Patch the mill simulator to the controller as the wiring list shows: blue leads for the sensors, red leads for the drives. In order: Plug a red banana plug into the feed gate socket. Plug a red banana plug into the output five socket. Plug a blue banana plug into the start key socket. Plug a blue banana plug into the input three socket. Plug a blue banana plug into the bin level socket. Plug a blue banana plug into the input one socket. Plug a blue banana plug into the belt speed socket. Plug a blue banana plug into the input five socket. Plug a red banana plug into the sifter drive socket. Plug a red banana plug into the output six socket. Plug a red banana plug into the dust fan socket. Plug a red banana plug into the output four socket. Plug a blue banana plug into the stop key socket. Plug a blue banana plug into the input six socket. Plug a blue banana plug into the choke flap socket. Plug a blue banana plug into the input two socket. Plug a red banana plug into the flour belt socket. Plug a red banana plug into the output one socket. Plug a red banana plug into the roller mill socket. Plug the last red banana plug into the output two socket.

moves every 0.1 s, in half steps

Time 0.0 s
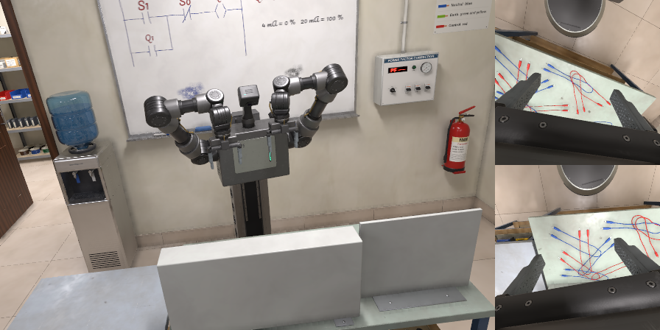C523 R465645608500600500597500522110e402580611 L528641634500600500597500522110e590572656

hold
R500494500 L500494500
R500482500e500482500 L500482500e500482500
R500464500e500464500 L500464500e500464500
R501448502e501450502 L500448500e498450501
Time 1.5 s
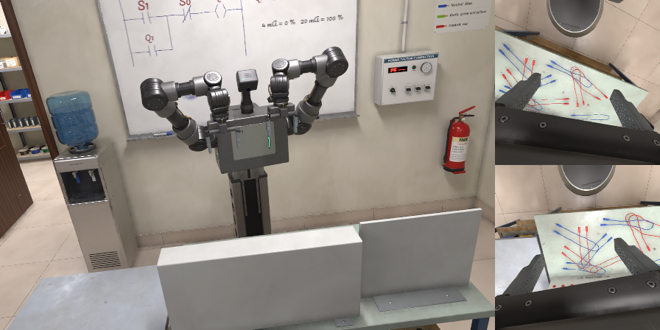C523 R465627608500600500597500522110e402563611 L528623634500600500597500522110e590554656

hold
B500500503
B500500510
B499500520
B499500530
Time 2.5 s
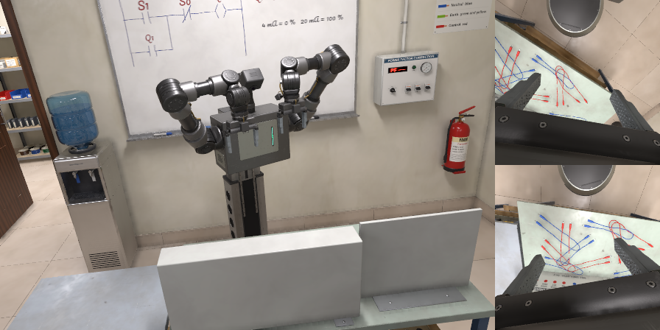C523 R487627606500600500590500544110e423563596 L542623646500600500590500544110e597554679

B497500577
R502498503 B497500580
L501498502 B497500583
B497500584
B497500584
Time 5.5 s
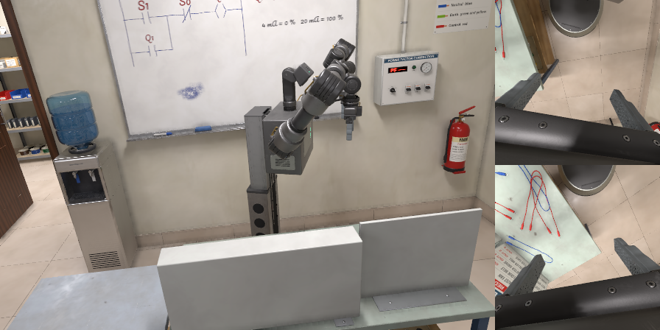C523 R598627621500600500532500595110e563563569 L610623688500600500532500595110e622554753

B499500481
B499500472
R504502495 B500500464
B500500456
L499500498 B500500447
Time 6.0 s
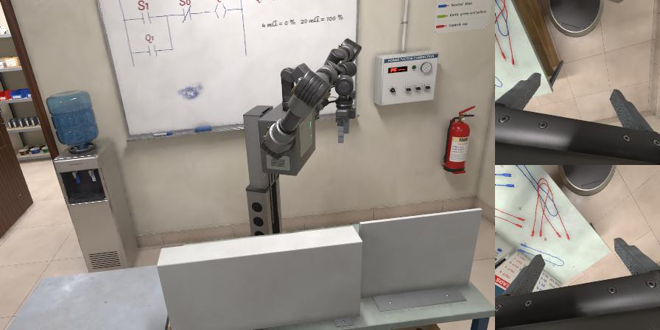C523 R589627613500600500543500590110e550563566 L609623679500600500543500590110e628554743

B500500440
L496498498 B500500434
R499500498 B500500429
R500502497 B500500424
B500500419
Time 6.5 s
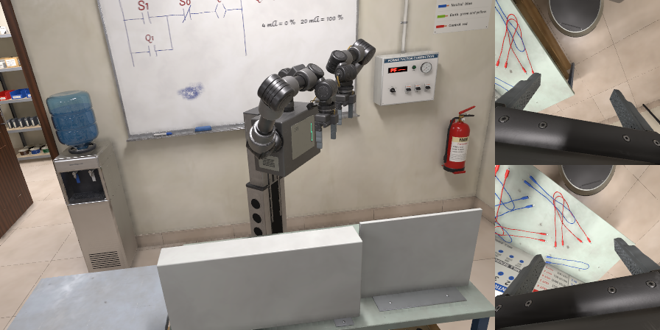C523 R568627601500600500565500576110e519563565 L603623659500600500565500576110e638554717

B500500416
B500500415
B499500415
B499500415
B500500415
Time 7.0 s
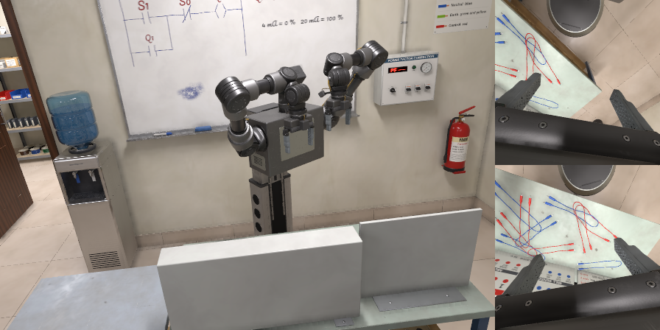C523 R538627594500600500585500553110e482563574 L590623639500600500585500553110e641554684

B500500416
B500500418
B500500423
B500500429
B500500434
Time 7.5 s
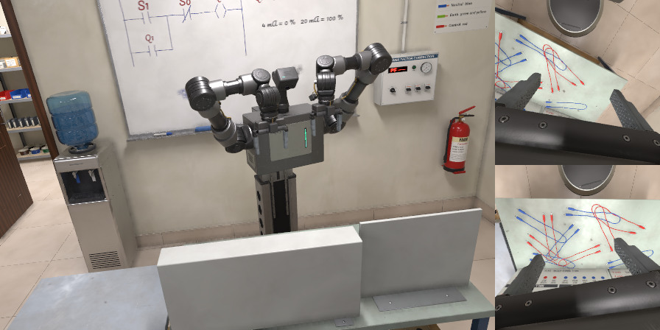C523 R511627595500600500596500528110e451563593 L573623624500600500596500528110e634554653

B500500439
B500500446
B500500454
L501500502 B500500463
B500500471
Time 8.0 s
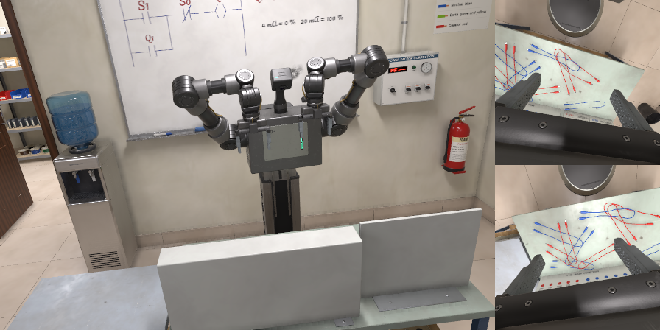C523 R495627600500600500599500511110e434563609 L561623618500600500599500511110e626554634

R503498500 B500500480
L503500500 B500500489
R504500499 L503500500
hold
hold
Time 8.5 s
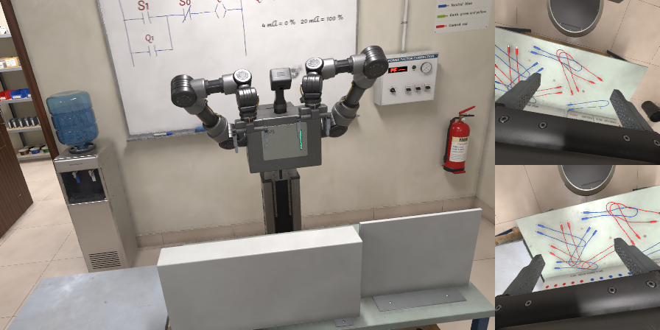C523 R493627601500600500600500508110e431563613 L559623617500600500600500508110e624554630

hold
hold
L516516495499470498460e517498513
L537534490497440500460e531506509
L551546485497420500460e542518499
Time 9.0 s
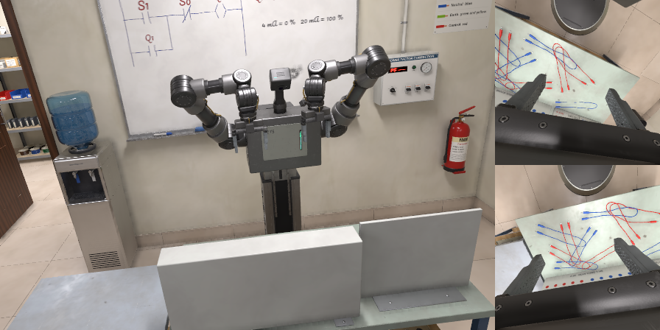C523 R493627601500600500600500508110e431563612 L564627616500600499594500533088e626554632

R506504498500504500460 L554546486494414499460
R515528484497528500460e512496499 L554546483495408496460
R526554468493554500460e526488498 L551546485494406495464
R534572458491576501460e545484494 L549546486494404492500
R539578455490588503460e560498471 L551544488496404491500e508502504
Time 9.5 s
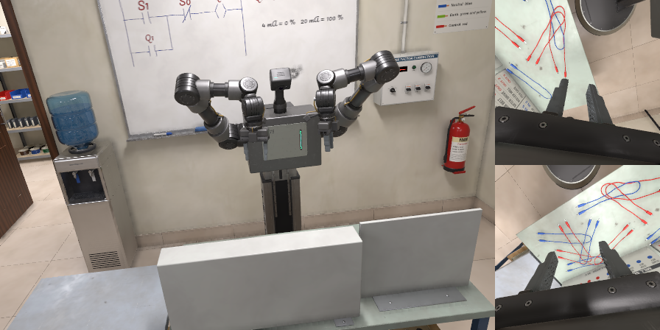C523 R499637595498600496596500470059e436561612 L576639612507600497543500590030e634560629

R540580453491594504462e572514453 L551542488499404491500e506500505
R541582455489596505500e584514456 L551540488499404491500e509508496
R538580457490598507500e591516458 L547540490499404491500e515522484
R536578461491598509500e593526454 L546540491500402493500e520526480
R537576466493598510500 L544540493501402494500e522518494
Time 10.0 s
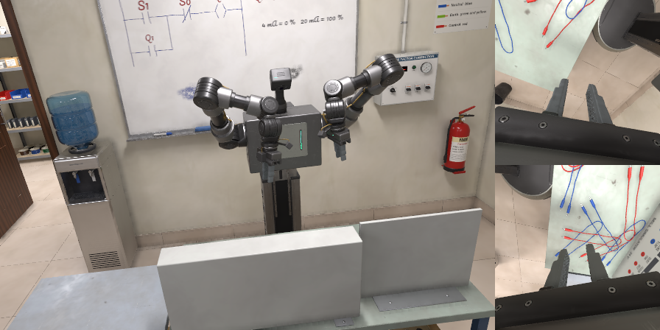C523 R508657584487599495543501410028e457565601 L588649610513599505463500593030e637563627

R538574467493598510500 L545540490502404496500e527516500
R537572473495598511500e585548460 L545536490500406497500e540524503
R537572476498598511500e578550465 L545534490500404500500e551536502
R539572479501598512500e570562464 L545534490497402500500e558542505
R543572481503596510500e555576457 L545534490496404501500e560542511
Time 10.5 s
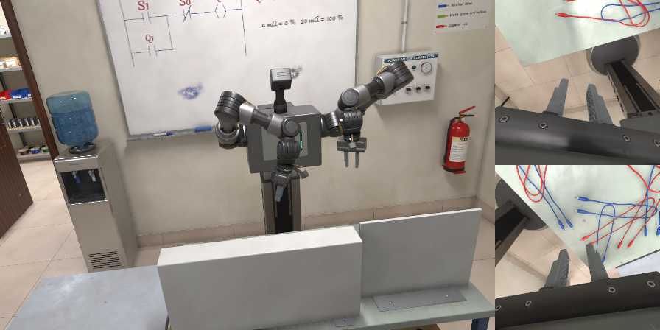C523 R517675578478597509463500407028e477578590 L599658607505599514407500536030e647570627

R541572482504596509500e541584455 L543538488496404501500e559544514
R540572483506596508500e528590457 L539540486493404500500
R539574479508598507500e521582465 L537544486492402499500
R538574475509596506500e512580469 L535546487492404496500
R537572466510596503500e498582470 L539546486492404496500
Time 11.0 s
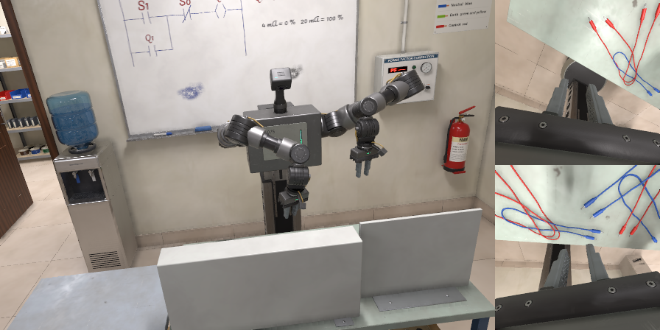C523 R527693573488594531406500465028e485598581 L609669604496600508410500456030e661581631

R535570460510596503500e484598467 L542546487492404496500
R536568451510598500500e473600470 L545546484492404493500
R537568446509596499500e470598475 L548548485494406492500e530546503
R540568439509598496500e468594484 L550548483496406491500
R544566431508596494500e469594488 L551548485498410494500
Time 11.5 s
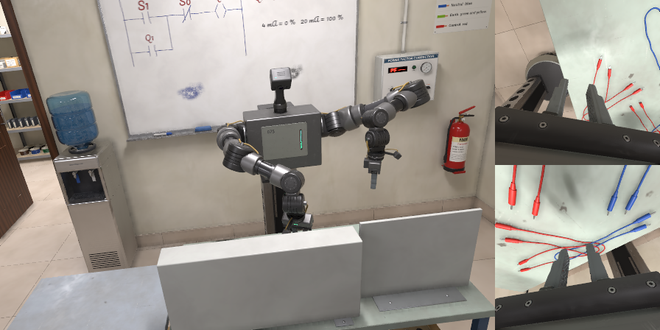C523 R537709560518591538411499545028e480622574 L621680600498600501470500405030e669591633

R549566427507594492500 L548544487498420494500
R548568430507590492500 L540538491498434497500
R542558445504576492500 L524520492499460498500
R527552463502558493500
R515530479499534496500
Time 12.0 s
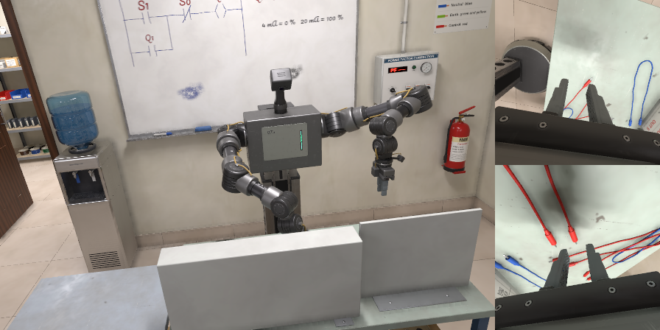C523 R546725547543588523455499589028e475643574 L628687598500600500509500400030e673598634

R506510491
hold
hold
R504508502499498498497
R505516504499494498500
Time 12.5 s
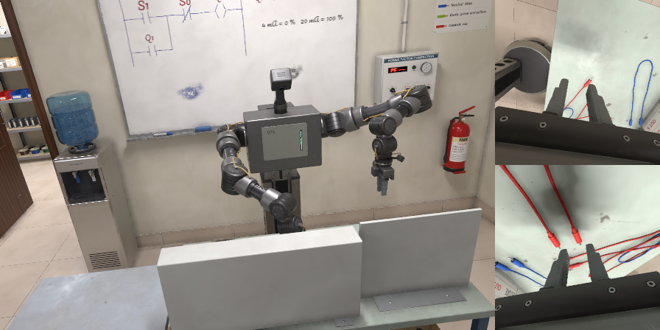C523 R547726546544587521457500590026e474645574 L628687598500600500508500400030e673598634

R508530507500492500500
R510538507498490501500
R510540507498490501500
R508532504
R504522502
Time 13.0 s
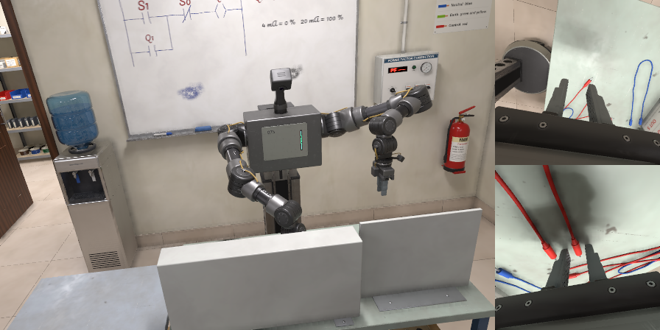C523 R549734547542588523451500587025e481649576 L628687598500600500508500400030e672598634

R501514502
R500506500
hold
hold
R500500500500500500475
hold
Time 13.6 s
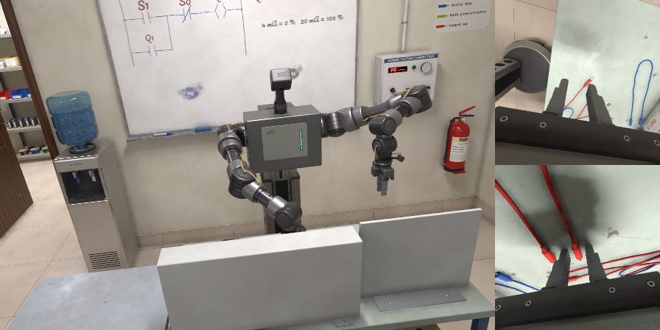C523 R549736547542588523451500587025e482650576 L628687598500600500508500400030e672598634

hold
hold
hold
hold
hold
hold
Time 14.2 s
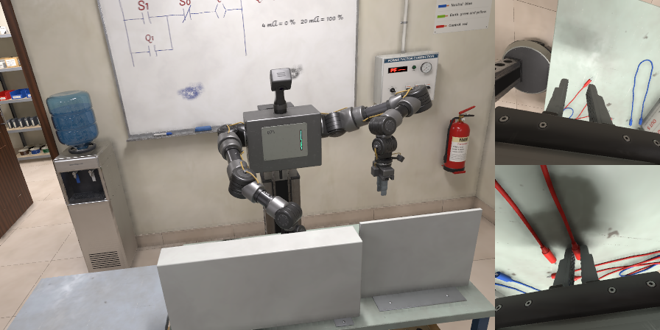C523 R549736547542588523451500587011e482650576 L628687598500600500508500400030e673598634

R498454497502506499500
R494408492502512499500
R489364481502522496500
R483354480502528493500
R480342473505532489500e421424493
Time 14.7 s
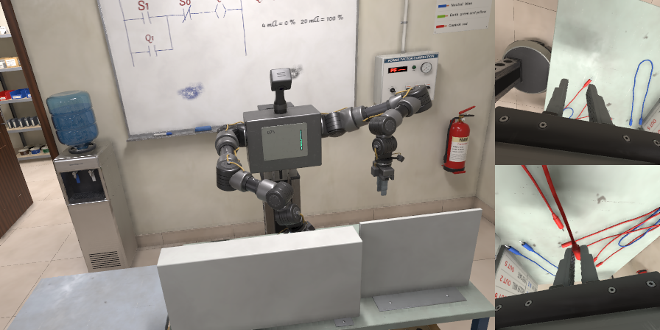C523 R547710544548586517466501594011e470640573 L628687598500600500508500400030e673598634

R478344469505534489500
R478344464505534486500
R476344460503534483500
R473344460503534480500
R472346458503536480500
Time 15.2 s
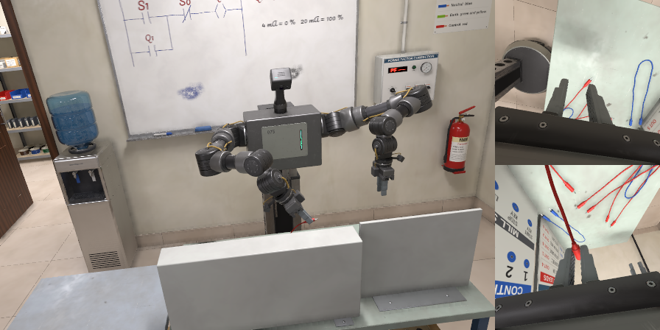C523 R541671535562578503495500600011e453624574 L628687598500600500508500400030e673598634

R471346457500536480500
R473344456497536480500
R473342456496536478500
R472342458497538480500e467440522
R473344460496538481500e475436523
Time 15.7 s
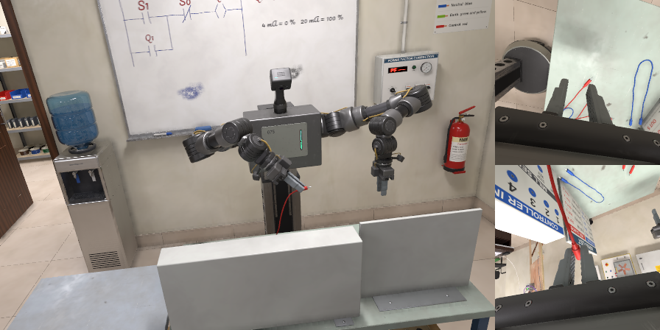C523 R534633524572566480526500596011e444610578 L627687598500600500508500400030e673598634

R473342460494538482500e488430524
R476342463493538483500e500428524
R478340464491540484500e510420527
R483342470492540489500
R489340478493542490500
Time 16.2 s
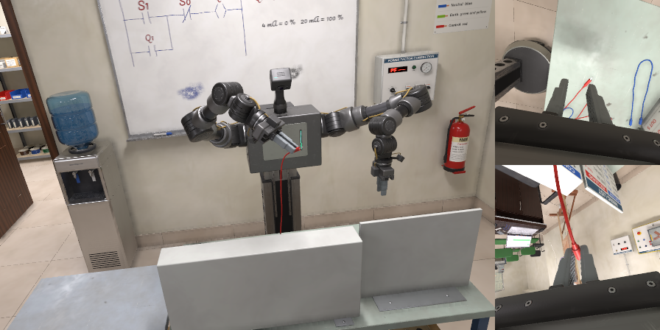C523 R528594515569555453556500583011e444591585 L627687598500600500508500400030e673598634

R508350501495542494500
R524378522495544496500e553404553
R510466535497544500500e507454530
R483560535500542503500e456504507
R446626517504542502500e429526497
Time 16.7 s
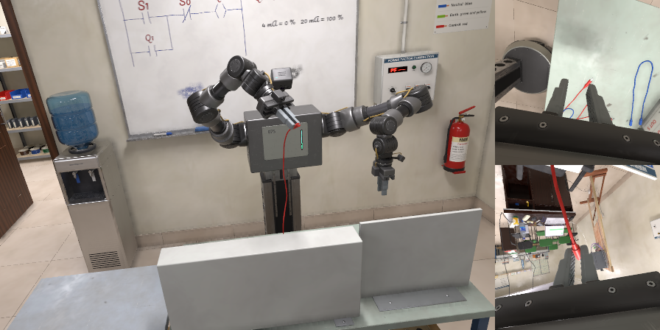C523 R529583522548553430582501557011e449576593 L628687598500600500508500400030e673598634

R418642500507542502500e434524501
R406640494511534505500e435522506
R407636498515522507500e432536502
R407630501515514507500e429548497
R401632500516512505500e429562495
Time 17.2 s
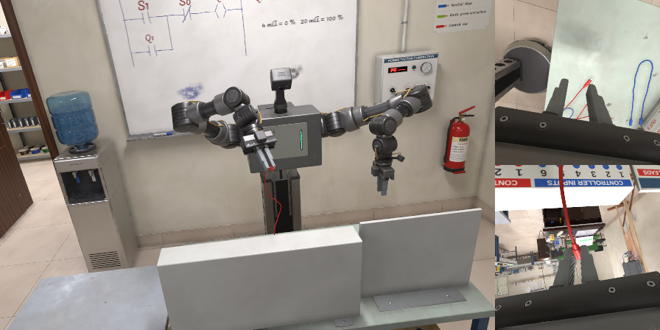C523 R506617521529561426593500537011e432584593 L628687598500600500508500400030e673598634

R394632498518514507500e432562498
R393630499518514507500e435564503
R394626503519514506500e437560509
R396622507519514506500
R393622509519514506500
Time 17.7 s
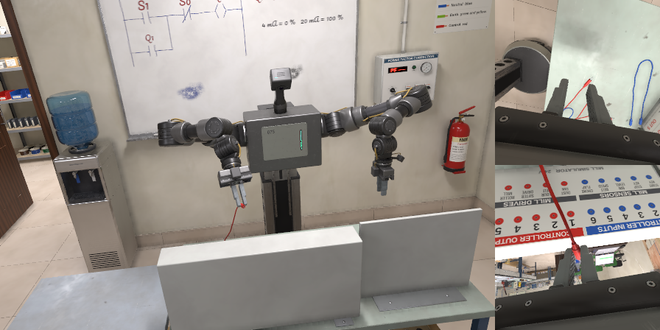C523 R480648521517573434597500526011e416600594 L628687598500600500508500400030e673598634

R390622509518514504500
R389622507518514504500
R390620506517514503500e447556529
R390620506515514504500e451560528
R391618503514512502500e454568529
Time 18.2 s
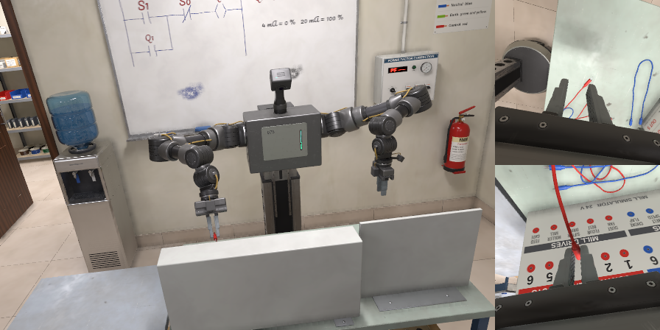C523 R453678523508582443599500514011e402615600 L627687598500600500508500400030e673598634

R390618496514510502500e463564524
R392620487513510501500
R399618470508508501500
R409612450506506501500
R436588433503504500500
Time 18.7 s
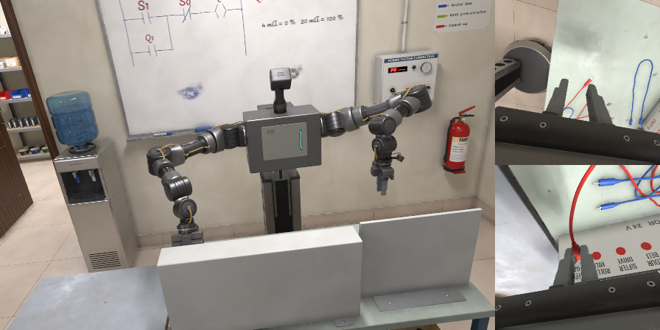C523 R428707516504587451600500507011e397631603 L627687598500600500508500400030e673598634

R461564422
R485534442
R497512472
hold
hold
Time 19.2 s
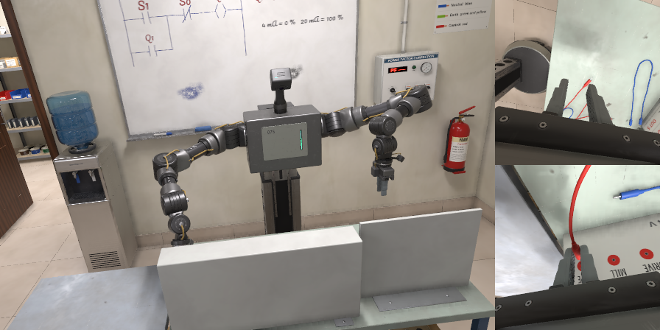C523 R425714507503587451600500507011e403636597 L627687598500600500508500400030e673598634

hold
hold
hold
R500498497
R502498499
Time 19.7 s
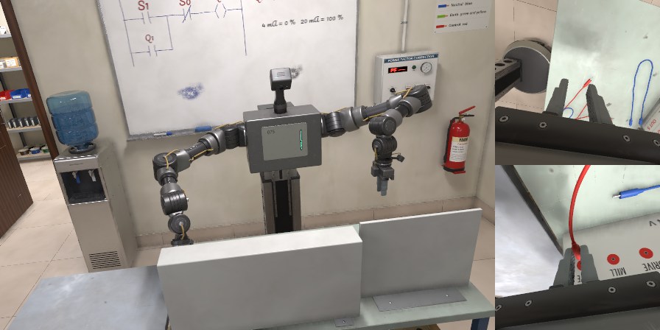C523 R425713506503587450600500507011e403636597 L627687598500600500508500400030e673598634

hold
hold
hold
hold
R499500498
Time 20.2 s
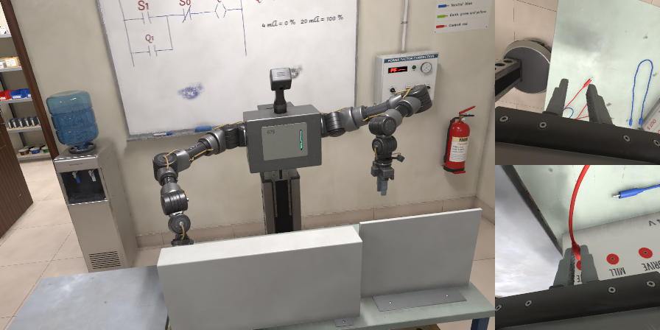C523 R425713506504587450600500507011e404636597 L627687598500600500508500400030e673598634

R500500493500502500500
R500500490
R501500487
R499500488498500501500
R502498489
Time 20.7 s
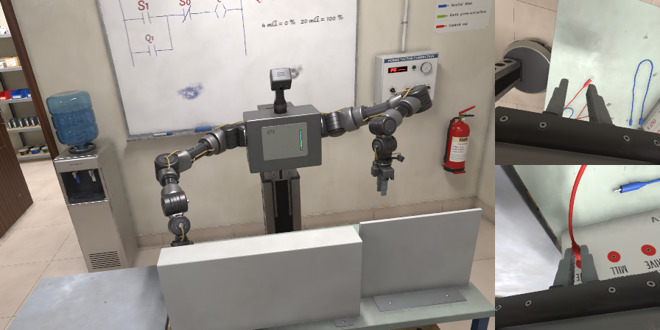C523 R425714504503587450600500506011e405636595 L627687598500600500508500400030e673598634

R500498490
R502498489e512494489
R502500489
R501500487
R500500490
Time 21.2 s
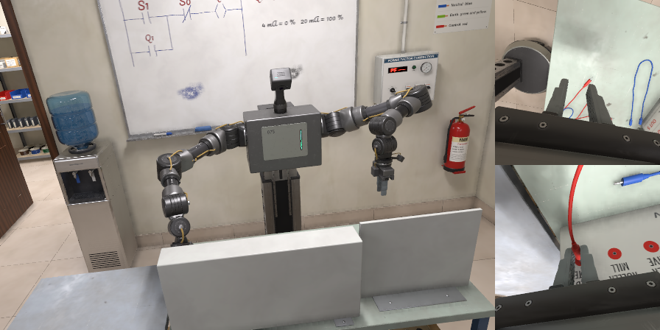C523 R425713501503587450600500506011e408636593 L628687598500600500508500400030e673598634

R500500490
R501498487
R501500484
R501500484
R501500484
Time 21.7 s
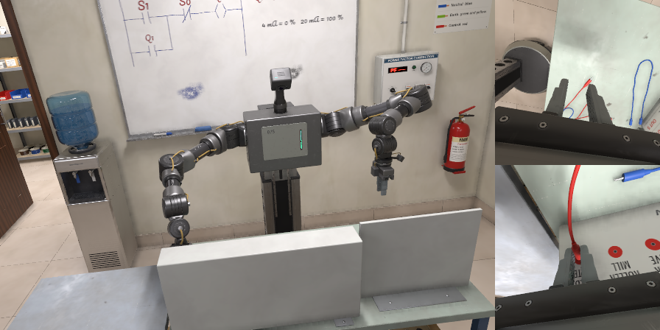C523 R425713499503587451600500506011e410636591 L628687598500600500508500400030e673598633

R501500482
R502500479
R500500480
hold
hold
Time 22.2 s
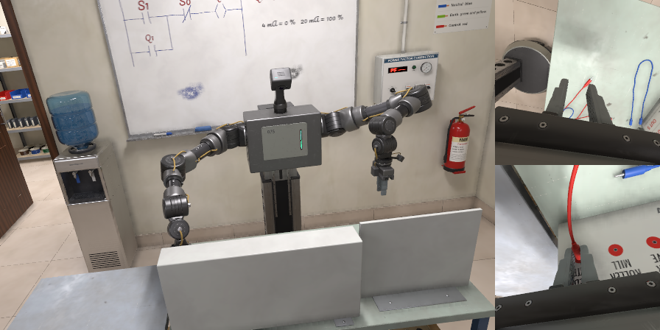C523 R426713498503587451600500506011e412636590 L628687598500600500508500400030e672598633

hold
hold
R501500494
R502500499
R500500500
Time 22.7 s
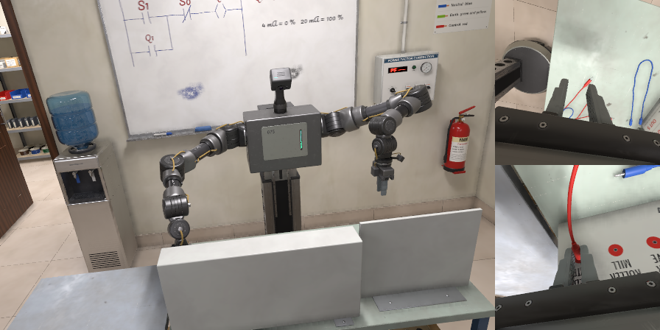C523 R426713498502587450600501506011e412636590 L627687598500600500508500400030e673598634

hold
hold
R500498500500500500513 L500500500
hold
hold
R498500501
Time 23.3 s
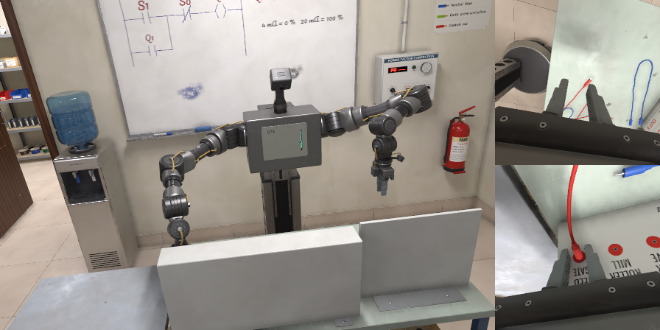C523 R426713498503587450600500506024e411636591 L627687598500600500508500400030e673598634

R499496506500500500504
R501478522500496500500
R511458542500486500500
R543446553500468500500
R584452550502450499500e475468520
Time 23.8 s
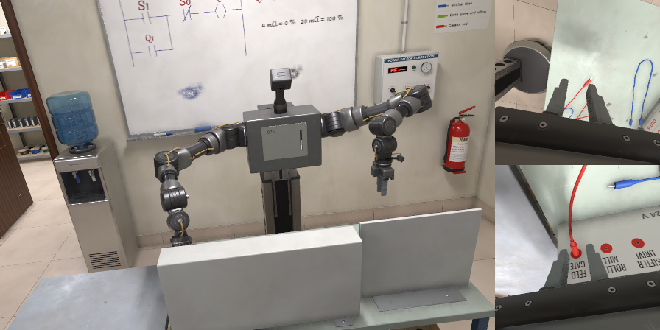C523 R428707504507587451599501515028e404632596 L627687598500600500508500400030e672598633

R619480542503436500500e503476498
R637510539503428500500
R646528544503424500500
R641530551503424500500
R640530556502422499500
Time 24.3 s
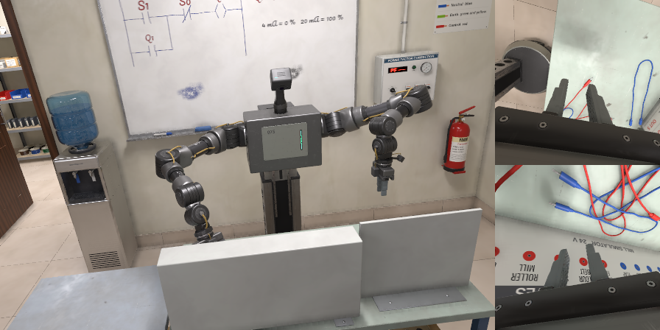C523 R460708515532588464574501567028e408631593 L627687598500600500508500400030e672598633

R637530556500422500500e555504463
R638530550500424500500
R638532543500428500500
R633540537502436499500
R620546529502446499500
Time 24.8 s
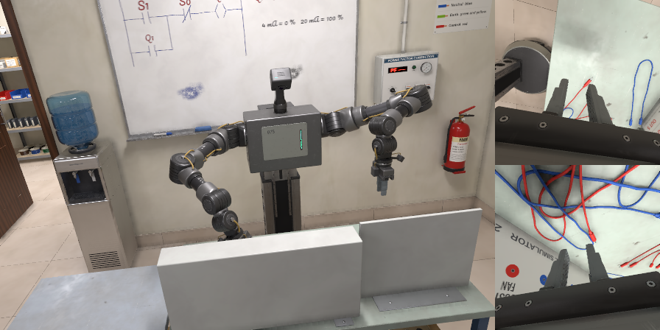C523 R493716527547588490521500598028e426633582 L627687598500600500508500400030e672598633

R591550523500466500500
R559550514500484500500
R530532508
hold
R500500500
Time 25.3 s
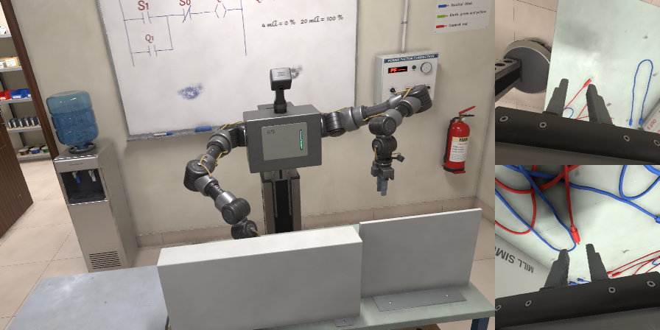C523 R508725530548588498504500600028e438639577 L627687598500600500508500400030e672598633

hold
hold
hold
hold
R497500502
hold
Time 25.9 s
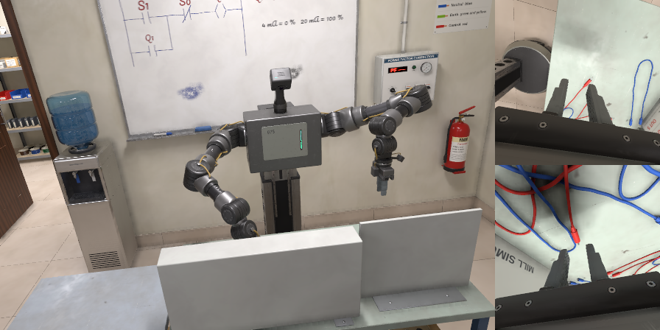C523 R507725530548588498505500600028e438639578 L627687598500600500508500400030e673598633

hold
hold
R503508500500500500497
R504516499
R509530499500498500500e518510497
R510538497
